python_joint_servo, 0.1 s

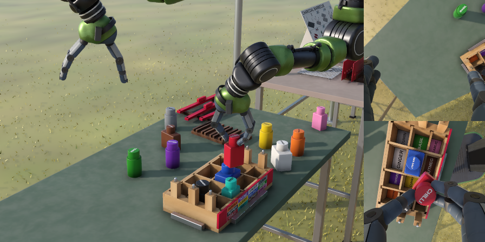R joints -49 0 97 -37 -82 -128, 390 16 986, -5 -19 -98, -99 12 3, 20, tips 0 -19 145, 12 18 147, -12 18 146. L joints -9 61 30 20 -115 32, 737 89 1164, 17 -2 -99, -92 -36 -15, 126, tips 0 75 145, 12 -74 147, -12 -74 147. Torso joints 841. Base. Camera 310 1200 1529, 17 -91 -39, -98 -18 -1
right.servo_j([-0.860, -0.005, 1.686, -0.654, -1.434, -2.226])
right.gripper.move(0.020)
right.move_thumb(0.000, -0.019, 0.145)
right.move_index(0.012, 0.018, 0.147)
right.move_middle(-0.012, 0.018, 0.146)
left.servo_j([-0.148, 1.058, 0.518, 0.354, -2.009, 0.562])
left.gripper.move(0.126)
left.move_thumb(0.000, 0.075, 0.145)
left.move_index(0.012, -0.074, 0.147)
left.move_middle(-0.012, -0.074, 0.147)
torso.move(0.841)
base.move(0.000, 0.000, 0.000)

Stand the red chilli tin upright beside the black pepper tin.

right.servo_j([-0.901, 0.096, 1.515, -0.577, -1.215, -2.397])
right.gripper.move(0.005)
right.move_thumb(0.000, 0.001, 0.137)
right.move_index(0.012, 0.000, 0.140)
right.move_middle(-0.012, 0.003, 0.140)
